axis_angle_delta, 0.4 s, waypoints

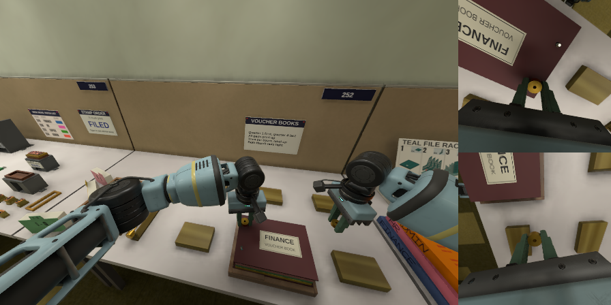R 550 -240 911, 0 0 -100, 98 17 0, 25. L 528 34 869, -1 0 -100, -27 96 0, 26. Base. Head 12 31. Camera 202 18 1336, 84 18 -52, 21 -98 0

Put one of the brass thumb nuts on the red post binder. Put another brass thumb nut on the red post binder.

right position: 0.0 0.1 0.0; gripper: 0.0
left position: -0.1 0.1 0.0; rotation: -0.01 -0.01 -1.00 51.0; gripper: 0.0
base: 0.0 0.0 0.0
head: 0.1 -0.1
